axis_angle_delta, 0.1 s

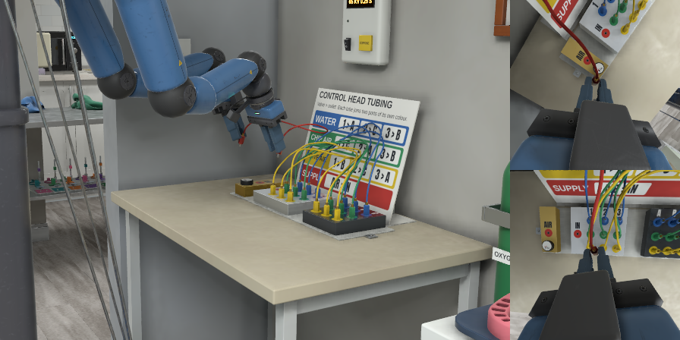R 573 38 167, 40 9 -91, 21 -98 0, 14. L 575 246 167, 17 -38 -91, -91 -42 0, 14. Base. Camera -380 -1514 466, 49 85 -20, 87 -50 1

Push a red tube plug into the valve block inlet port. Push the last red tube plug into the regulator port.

right position: 1.6 3.8 -2.0; rotation: 0.20 -0.97 -0.16 9.1; gripper: 0.0
left position: 1.9 -1.8 -2.0; rotation: -0.89 -0.45 0.09 8.7; gripper: 0.0
base: 0.0 0.0 0.0
